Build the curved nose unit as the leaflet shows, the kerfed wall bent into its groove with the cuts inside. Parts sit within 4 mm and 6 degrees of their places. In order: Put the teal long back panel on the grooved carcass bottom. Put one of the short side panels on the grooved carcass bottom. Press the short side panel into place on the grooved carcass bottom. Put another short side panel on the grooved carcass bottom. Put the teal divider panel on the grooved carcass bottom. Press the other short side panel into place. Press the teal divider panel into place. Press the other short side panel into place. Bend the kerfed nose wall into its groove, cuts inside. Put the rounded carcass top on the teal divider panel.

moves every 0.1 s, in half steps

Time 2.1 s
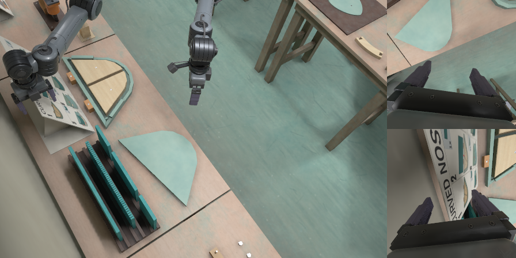C561 R388768412500600500583500556094e424720489 L522756426497600497499503600094e532719515

L500500500500500500460
R500486500496500503500 L506500499497504496460
R500462498492500503500 L518498498495510491460
R497438496489500506500 L532496496492518483500
R497418494483500508500 L539494490487524478460
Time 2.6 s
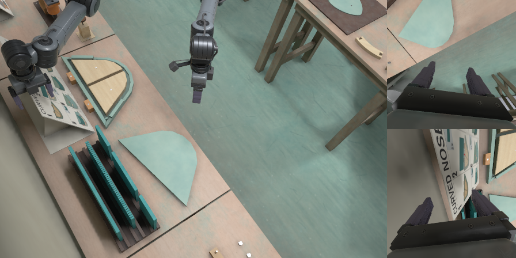C561 R387758411496600493583507556094e423719492 L527755425506599492510508599069e537720516

R509414491481494511500 L547492489486530472464
R528422484484484514500 L553490491485534468500
R547434473487470520500e444478534 L555490488487534467500
R564448467489460524460e419470526 L553490489489534467500
R577460461491454525460 L553488489489536467500
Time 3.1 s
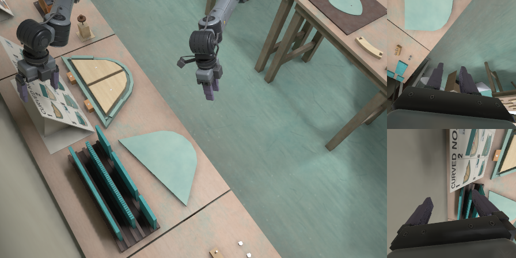C561 R397740406484596478567527570094e409714501 L539753422528593476540511591040e558717518

R589470459495448525460 L553488489492536469500
R595480458497446525500 L553488489494536469500
R597486456495446525500 L551488487494536469500
R597490458495444523460 L551488489498538468500
R597492460495444523470 L549486487500538470500
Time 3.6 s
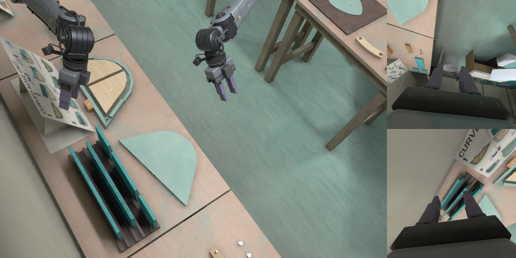C561 R425734394475589462511542590048e379703482 L555749419544578456574496567040e581705517

R599494460495444523500 L549486487502538469500
R599496460493444521500 L547488487502538469500
R600498462493444521500 L547488489504540471500
R600498462491444521500 L545488490508540473500
R602498464491444519500 L543488490510540472500
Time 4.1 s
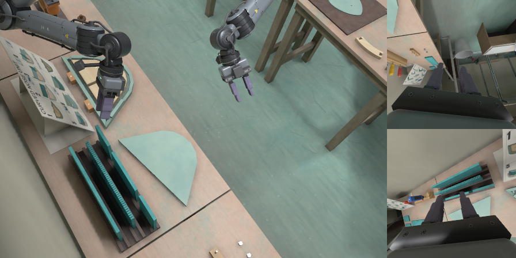C561 R452733384481580443456544578040e377700450 L568746415546567441589470535040e598688515

R602498466491444519500 L543490490512538472500
R605496469491442519500 L545490490514538472500e535438493
R605496469486442518500 L543488488514538474500e532440496
R605498473484440518500 L543488488517538475500e527450502
R606496475487440520500 L541490490519538475500e523454505
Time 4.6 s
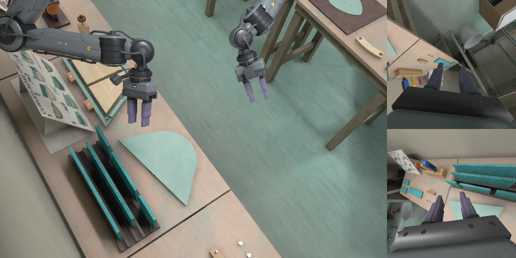C561 R480733377502571429415538536040e389696425 L580743412540565435584445497040e608672513

R608496479488440518500 L541488490521538475500e519458503
R609496483488440516500 L543488490523538477500e514460500
R605496483488440516500 L541490490525536478500e514460496
R605496487490440516500 L541490492525534478500
R606496491492440515500 L543490492527534478500
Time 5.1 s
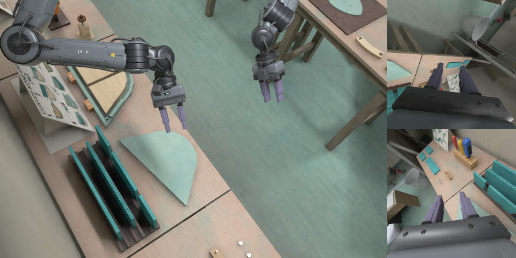C561 R509732373531566431405524481040e404682403 L591740410532571438561434456040e612660513

R606496495494438513500 L541490492529534478500
R609494497497438510500 L541490490531532477500
R607494501499436510500 L541490492533530479500
R608494505503436508500 L541488492534530481500
R608494507507436505500 L544488494536528481500e486462456
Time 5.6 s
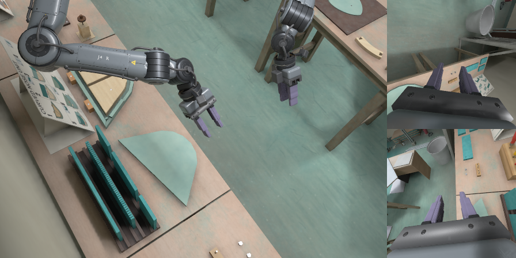C561 R538732374558570458430516430040e419675395 L603737408530582452530444423040e611651506

R606494507509438505500 L542490494538526481500e481464448
R604494510511438507500 L543488492538526483500e474466443
R603494514512438510500 L544490494540524484500
R601494514510440513500 L544486494542520484500
R592496511502448518500 L542486496542518484500
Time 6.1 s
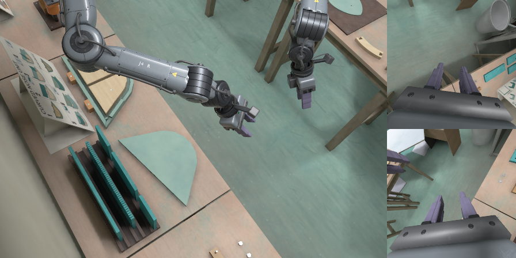C561 R566732377562578501477519404040e447668392 L615734406536590478503475403040e603643490

R582500509487458524500 L538486497540514486500
R569498504477472523500 L532490500535510489500
R552498499474486518500 L524492499525508492500
R530500496481496511500 L514496500516506496500
R512502498 L506498499508502497500
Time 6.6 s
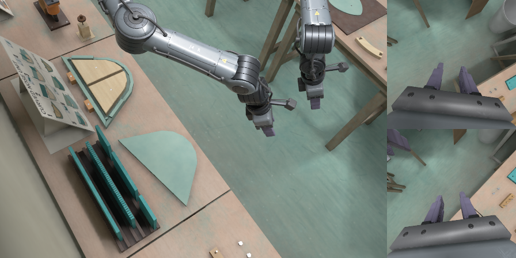C561 R580732378549587498494501400040e477657400 L622732406542591496493499400040e590642476

R502500498
hold
hold
B500500497
B501500490
